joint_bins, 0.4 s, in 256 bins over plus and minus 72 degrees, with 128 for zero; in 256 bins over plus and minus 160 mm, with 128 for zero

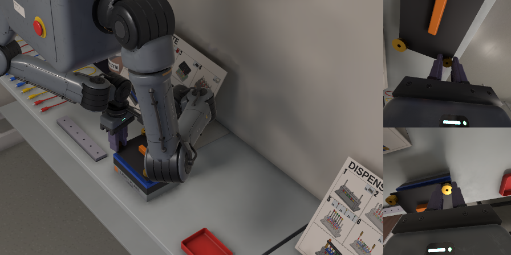R joints -2 16 -35 97 -73 -77 -69, 264 -90 115, 0 0 -100, -5 -100 0, 24. L joints -21 9 -55 104 66 -77 92, 164 56 115, 0 0 -100, -97 -23 0, 24. Torso joints 728. Base. Camera -609 -1149 1381, 51 58 -64, 77 -63 4

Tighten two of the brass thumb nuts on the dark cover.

120 124 136 130 143 122 148 52 132 135 124 130 111 124 109 52 128 128 128 128
